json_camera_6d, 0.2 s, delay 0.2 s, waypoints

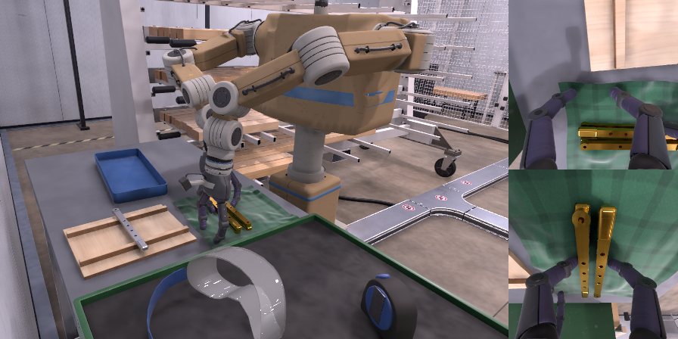R -85 96 934, 13 99 8, 86 -16 49, 45, tips 0 -32 146, 0 30 146. L -104 144 815, -16 94 29, -56 -33 76, 50, tips 0 33 146, 0 -33 147. Base. Camera 459, 5 -93 -37
{"right": {"position": [-0.085, 0.096, 0.934], "rotation": [-0.495, -0.007, 0.869, 0.858, -0.158, 0.488], "gripper": 0.045, "thumb": [0.000, -0.032, 0.146], "index": [0.000, 0.030, 0.146]}, "left": {"position": [-0.104, 0.144, 0.815], "rotation": [-0.811, 0.044, -0.583, -0.563, -0.331, 0.758], "gripper": 0.050, "thumb": [0.000, 0.033, 0.146], "index": [0.000, -0.033, 0.147]}, "base": [0.000, 0.000, 0.000]}

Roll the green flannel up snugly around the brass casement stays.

{"right": {"position": [-0.085, 0.096, 0.933], "rotation": [-0.494, -0.003, 0.869, 0.858, -0.159, 0.488], "gripper": 0.034, "thumb": [0.000, -0.028, 0.146], "index": [0.000, 0.028, 0.146]}, "left": {"position": [-0.103, 0.146, 0.816], "rotation": [-0.804, 0.045, -0.593, -0.572, -0.329, 0.751], "gripper": 0.051, "thumb": [0.000, 0.033, 0.147], "index": [0.000, -0.034, 0.147]}, "base": [0.000, 0.000, -0.001]}
